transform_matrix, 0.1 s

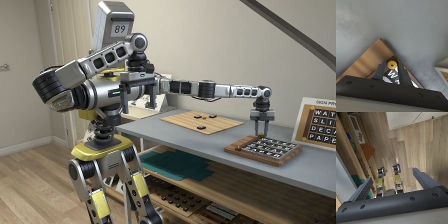R 386 -120 306, 0 0 -100, 0 -100 0, 110. L 481 575 49, 0 0 -100, 81 58 0, 32. Base. Camera 1120 -726 519, -68 69 -24, 72 70 -4
right matrix: 1.000 -0.002 0.000 0.386 -0.002 -1.000 0.000 -0.120 0.000 0.000 -1.000 0.306; gripper: 0.110
left matrix: -0.581 0.814 -0.005 0.481 0.814 0.581 -0.002 0.575 0.001 -0.005 -1.000 0.049; gripper: 0.032
base: 0.000 0.000 0.000

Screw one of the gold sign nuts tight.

right matrix: 1.000 -0.001 0.000 0.386 -0.001 -1.000 0.000 -0.120 0.000 0.000 -1.000 0.307
left matrix: -0.895 0.447 -0.002 0.481 0.447 0.895 0.005 0.576 0.004 0.004 -1.000 0.050
